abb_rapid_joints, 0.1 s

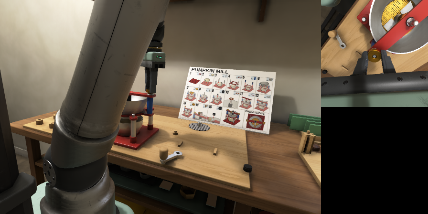R joints -77 -28 -56 116 -23 81 -112, 361 -4 1012, 1 0 -100, 64 77 0, 27. Torso joints 359. Base. Camera -199 -274 1117, 89 37 -26, 39 -92 5
MoveAbsJ [-76.9,-27.8,-55.7,115.9,-23.2,81.1,-112.3], vmax, fine, tool0;
g_MoveTo 27.0;
Set_torso [358.6];
Set_base [0.0,0.0,0.0];

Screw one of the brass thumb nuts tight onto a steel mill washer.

MoveAbsJ [-69.2,-23.1,-52.6,115.7,-18.8,79.3,-91.5], vmax, fine, tool0;
g_MoveTo 0.3;
Set_torso [357.4];
Set_base [0.0,0.1,0.0];
